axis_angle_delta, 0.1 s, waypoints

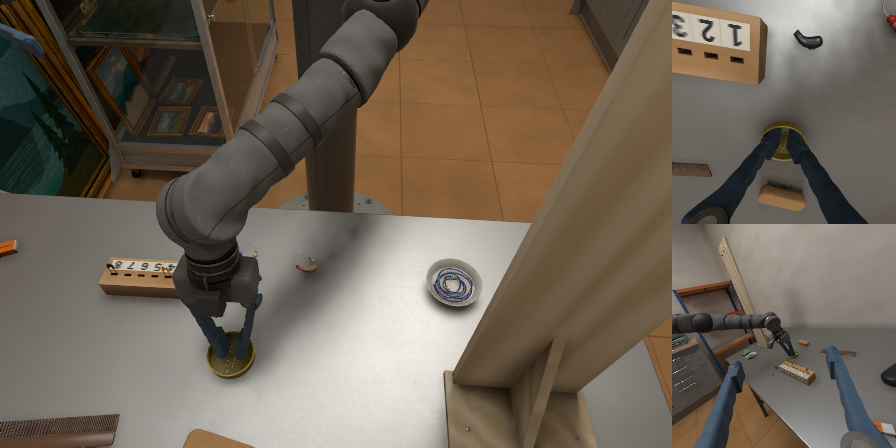R 493 -388 271, 51 86 -8, 85 -51 -14, 124. L 723 36 19, 23 4 -97, -15 99 0, 11. Camera 953 252 647, -61 -15 -78, -23 97 -1

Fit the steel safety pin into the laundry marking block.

right position: 0.0 0.0 0.0
left position: 0.0 0.0 -1.0
